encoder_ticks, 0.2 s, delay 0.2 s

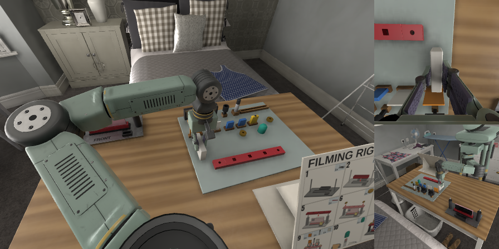R joints -44 101 81 126 75 90 94, 578 -137 61, 0 0 -100, -4 100 0, 22. Torso joints 599. Base. Head -12 46. Camera 235 -16 530, 68 -14 -72, -20 -98 0
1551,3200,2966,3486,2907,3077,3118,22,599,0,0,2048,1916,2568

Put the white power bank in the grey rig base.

1544,3208,2948,3480,2891,3088,3128,11,599,0,0,2048,1916,2568
